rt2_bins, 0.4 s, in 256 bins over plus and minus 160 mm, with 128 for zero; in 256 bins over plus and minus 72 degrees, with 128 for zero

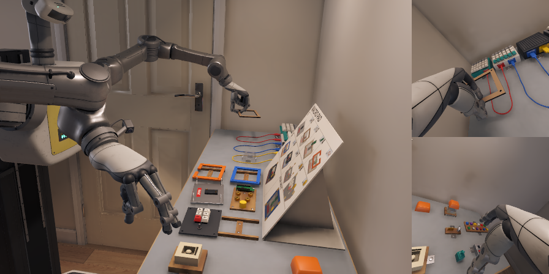R 530 -431 170, 30 -12 -95, 77 -55 32, 104, tips 9 -10 133, 26 112 135, 7 113 135, -11 43 72. L 601 607 128, 1 0 -100, -93 -36 -1, 0, tips 18 -41 122, 19 -61 124, 7 -49 67, -11 -46 60. Base. Camera 708 -916 481, -16 94 -30, 98 18 2

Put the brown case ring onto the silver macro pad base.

0 128 128 128 128 128 128 0 128 128 128 128 128 128 128 128 128 128 128 128 118 52 128 128 128 126 255 128 128 128 128 128 128 128 128 128 128 128 128 128 128 128
